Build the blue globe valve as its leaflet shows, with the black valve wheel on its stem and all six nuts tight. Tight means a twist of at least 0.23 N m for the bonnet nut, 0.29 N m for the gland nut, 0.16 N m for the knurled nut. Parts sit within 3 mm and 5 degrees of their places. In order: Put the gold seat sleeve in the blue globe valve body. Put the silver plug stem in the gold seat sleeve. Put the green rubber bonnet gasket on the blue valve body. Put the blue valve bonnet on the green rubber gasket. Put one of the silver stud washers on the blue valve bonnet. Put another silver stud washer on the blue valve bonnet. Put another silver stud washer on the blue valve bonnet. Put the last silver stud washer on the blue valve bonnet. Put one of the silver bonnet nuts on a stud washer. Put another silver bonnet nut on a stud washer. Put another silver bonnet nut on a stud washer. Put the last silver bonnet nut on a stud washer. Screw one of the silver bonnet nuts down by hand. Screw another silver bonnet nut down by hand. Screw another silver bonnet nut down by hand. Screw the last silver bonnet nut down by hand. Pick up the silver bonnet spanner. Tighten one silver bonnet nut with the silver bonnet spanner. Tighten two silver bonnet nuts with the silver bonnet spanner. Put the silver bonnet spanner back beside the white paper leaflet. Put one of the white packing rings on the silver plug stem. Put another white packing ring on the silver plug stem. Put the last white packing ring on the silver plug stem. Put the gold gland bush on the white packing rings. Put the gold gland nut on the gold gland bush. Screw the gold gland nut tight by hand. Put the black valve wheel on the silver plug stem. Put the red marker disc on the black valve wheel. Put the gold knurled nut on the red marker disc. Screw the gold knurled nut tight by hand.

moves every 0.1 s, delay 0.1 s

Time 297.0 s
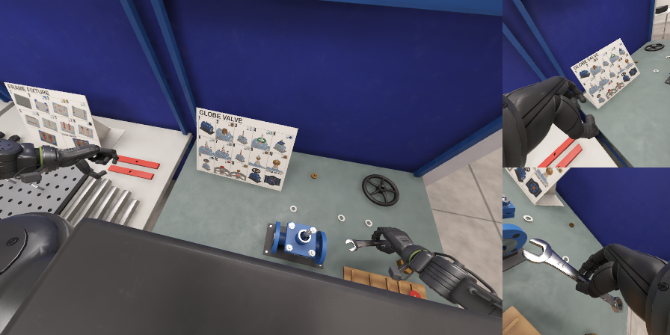C559 R603659274500600503503497600012t511525605i519549606m505550604r492536547l482535543e623568194 L397619320539592491447514416015t514480590i514441592m506464562r492466555l482467550e376543242 E513559

B503523500
B502514500
hold
hold
hold
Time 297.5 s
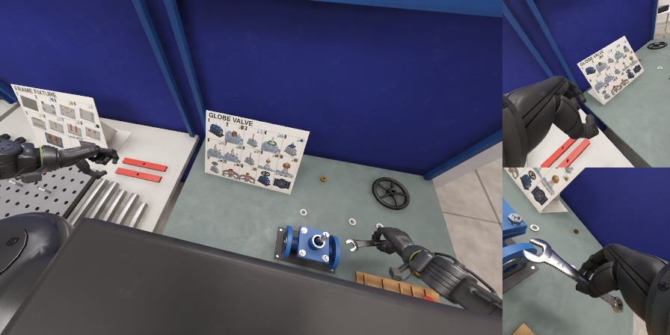C559 R603659274500600503503497600012t511525605i519549606m505550604r492536547l482535543e621568195 L398619320539592491447514416015t514480590i514441592m506464562r492466555l482467550e374543243 E513559

hold
hold
hold
R496499507500495500500
R495500515500490500500
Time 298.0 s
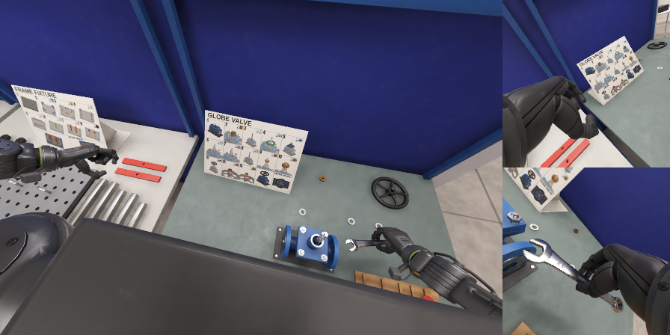C559 R602659275500600503502497600012t511525605i519549606m505550604r492536547l482535543e620568195 L397618320539592491447514416015t514480590i514441592m506464562r492466555l482467550e373544244 E513559

R494501524500484500500
R493501529500480500500
R493500531500479500500
R493499532500478500500
R492498532500478500500
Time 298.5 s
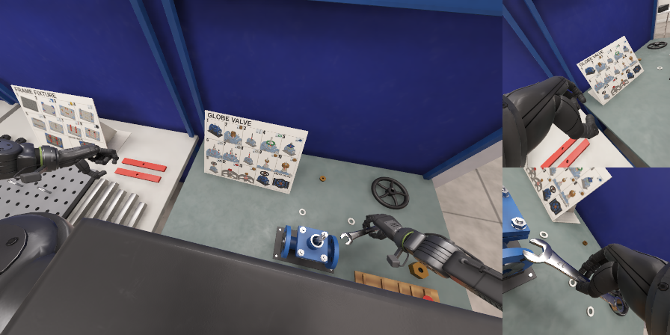C559 R599660286499600502476498597012t511525605i519549606m505550604r492536547l482535543e625568208 L397618320539592491447514416015t514480590i514441592m506464562r492466555l482467550e373543243 E513559

R490498532500478500500
R487498531500478500500
R484498530501477500500
R480498529501477501500
R478499527501477501500
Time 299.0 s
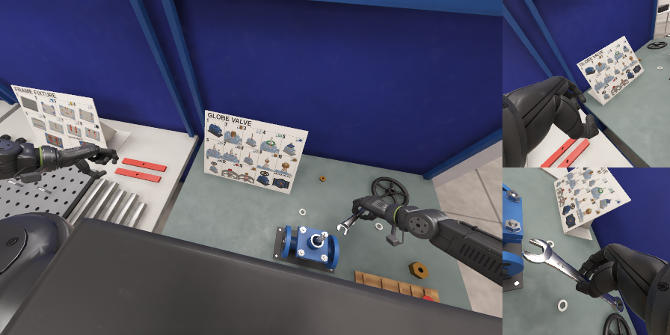C559 R594660300499600502445498584012t511525605i519549606m505550604r492536547l482535543e626571223 L397618320539592491447514416015t514480590i514441592m506464562r492466555l482467550e373543243 E513559

R475499524501477501500
R473499521500477500500
R471498517500478500500
R470498515500478500500
R469499512501478500500
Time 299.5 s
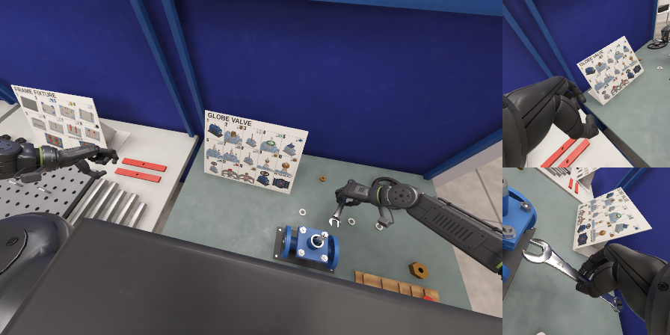C559 R582660310498600501420497560012t511525605i519549606m505550604r492536547l482535543e621581234 L397618320539592491447514416015t514480590i514441592m506464562r492466555l482467550e373543243 E513559

R468499511501478500500
R467499508500478500500
R467499507500478500500
R466499507500478500500
R466499506500478500500
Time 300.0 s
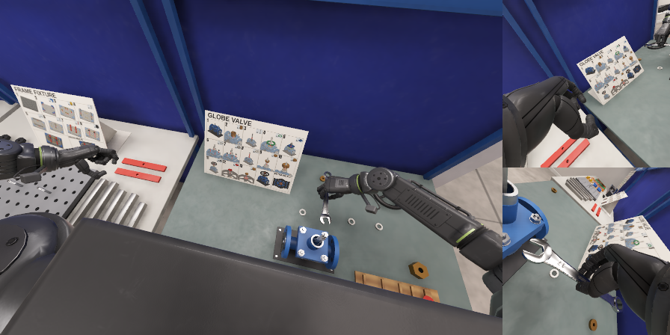C559 R568660314497600501405497530012t511525605i519549606m505550604r492536547l482535543e616587244 L397618320539592491447514416015t514480590i514441592m506464562r492466555l482467550e373543243 E513559

R466498506500478500500t505522492i498487495
R467499506500478500500
R467499507500478500500
R467499507500477500500e476504533
R467498506500478500500e476502533
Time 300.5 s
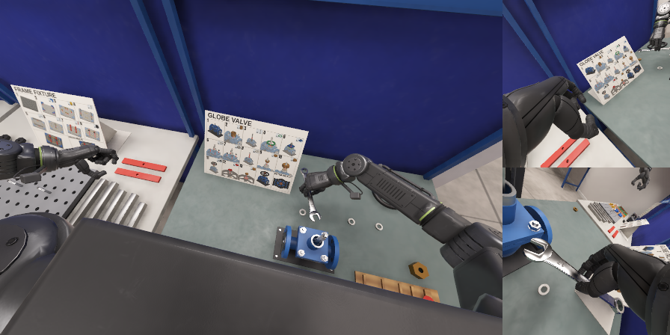C559 R553660318497600500400497496012t512525605i520549606m505550604r492536547l482535543e607592257 L397618320539592491447514416015t514480590i514441592m506464562r492466555l482467550e373543243 E513559

R467498504501478500500e475501531
R466497502501478500500
R466496499500478500500
R467495495500478500500t503521493e476498525
R468494491500478500500e479493525
